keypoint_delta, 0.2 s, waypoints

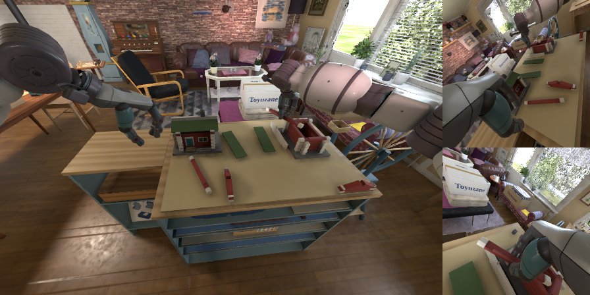R 328 406 707, -1 100 1, 80 0 60, 15, tips 21 39 153, 30 74 155, 6 75 155. L -224 283 366, 0 100 0, -57 0 -82, 31, tips 21 -32 153, 30 -83 155, 6 -83 155. Base. Head -6 42. Camera 1415, 0 67 74, 100 0 0

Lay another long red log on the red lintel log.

R554497483512500510493500486t502518495i500488497m500494498 L500500500497499496502499503t500501500i500500500m500500500 B500500500
